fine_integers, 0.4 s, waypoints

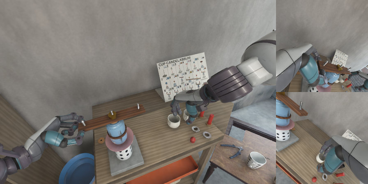R 598 -212 211, -1 1 -100, 100 -10 -1, 45, tips 21 27 153, 34 94 154, 9 89 155. L 749 165 290, -25 -89 -37, -96 27 0, 19, tips 24 -31 133, 25 -85 135, 9 -56 78. Camera 374 142 652, 69 -41 -59, -57 -82 -10
59769,-21223,21112,-23198,-21049,17,4451,2142,2677,15306,3357,9443,15427,903,8894,15453,74900,16512,29007,12371,-16377,8414,1939,2407,-3060,13309,2527,-8506,13538,853,-5572,7829

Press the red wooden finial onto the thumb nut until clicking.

56545,-26279,13416,-22082,-22253,31,3434,2157,3430,15243,3343,8714,15447,903,8446,15345,74900,16571,29067,12365,-16390,8405,409,2477,-3969,12989,2758,-7348,13085,851,-5574,7818
